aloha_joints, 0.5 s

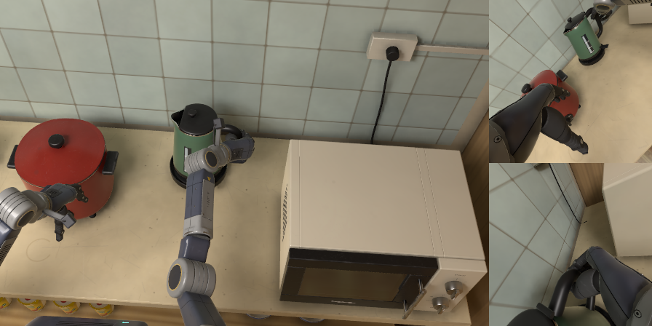R joints -18 76 35 27 -76 -51 132, 844 -187 177, 88 14 -45, 5 -98 -21, 0, tips 12 41 122, 20 48 124, 5 50 123, -13 68 121, -29 71 109. L joints 45 71 -46 105 59 -102 22, 504 209 216, 0 -1 -100, -96 26 0, 96, tips 15 12 123, 21 -106 124, 4 -106 125, -13 -107 122, -28 -104 102. Torso joints 517. Camera -155 -216 1380, 60 0 -80, 6 -100 4
[0.784, 1.233, -0.797, 1.835, 1.027, -1.788, 0.383, 1.00, 0.015, 0.012, 0.123, 0.021, -0.106, 0.124, 0.004, -0.106, 0.125, -0.013, -0.107, 0.122, -0.028, -0.104, 0.102, -0.322, 1.318, 0.610, 0.475, -1.322, -0.882, 2.302, 0.00, 0.012, 0.041, 0.122, 0.020, 0.048, 0.124, 0.005, 0.050, 0.123, -0.013, 0.068, 0.121, -0.029, 0.071, 0.109, 0.517]

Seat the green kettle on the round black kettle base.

[0.787, 1.232, -0.796, 1.840, 1.028, -1.790, 0.385, 1.00, 0.015, 0.012, 0.123, 0.021, -0.106, 0.124, 0.004, -0.106, 0.125, -0.013, -0.107, 0.122, -0.028, -0.104, 0.102, -0.323, 1.289, 0.626, 0.496, -1.292, -0.862, 2.306, 0.00, 0.029, 0.071, 0.105, 0.020, 0.040, 0.120, 0.004, 0.044, 0.120, -0.013, 0.062, 0.119, -0.034, 0.061, 0.108, 0.518]
